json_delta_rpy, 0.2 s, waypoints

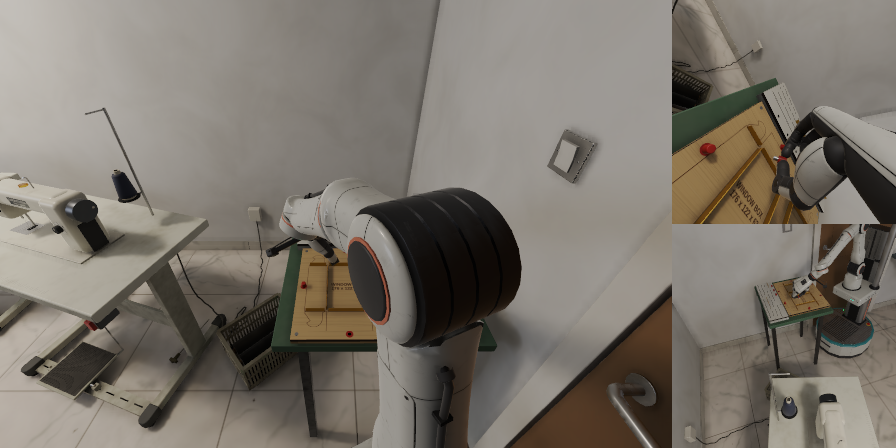R 613 -123 889, -10 -43 -90, 98 -20 -2, 0, tips 25 53 154, 26 82 157, 9 64 91, -15 60 81, -31 59 74. Base. Head -23 36. Camera 22 122 1473, 75 -32 -59, -39 -92 0

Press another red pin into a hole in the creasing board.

{"arm": {"position": {"x": 34.9, "y": -4.6, "z": 0.2}, "rotation": {"roll": -9.3, "pitch": 1.0, "yaw": -2.6}, "thumb": {"thumb_x": -0.3, "thumb_y": 2.1, "thumb_z": -1.4}, "index": {"index_x": 0.6, "index_y": -3.5, "index_z": -1.6}, "middle": {"middle_x": 0.0, "middle_y": -0.7, "middle_z": 0.6}, "ring": {"ring_x": -0.3, "ring_y": 0.3, "ring_z": -0.4}, "little": {"little_x": 0.6, "little_y": -0.2, "little_z": 0.5}}, "base": {"forward": -0.1, "left": 0.0, "turn_left": 0.0}}
